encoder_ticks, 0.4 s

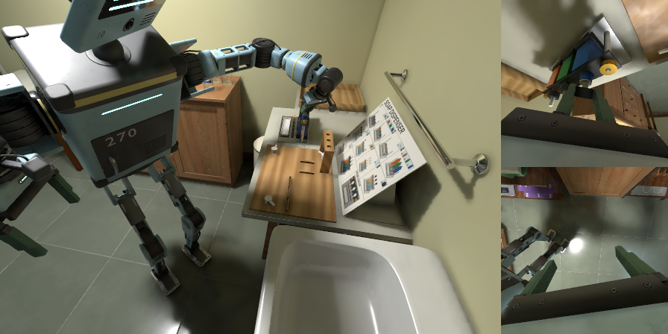R joints 118 70 -66 134 -74 99 -162, 363 -274 296, 10 12 -99, 75 -66 -1, 110. L joints 143 86 -127 81 78 -109 151, 307 685 160, -51 22 -83, -39 -92 0, 33. Torso joints 403. Base. Camera 823 -210 657, -54 54 -64, 72 70 -1
3391,2844,1303,3575,1206,3173,202,110,3673,3022,602,2973,2930,808,3762,33,403,0,0,2048

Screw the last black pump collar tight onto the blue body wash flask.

3391,2844,1303,3575,1206,3173,203,110,3642,2985,585,2963,2920,792,3755,30,403,0,0,2048
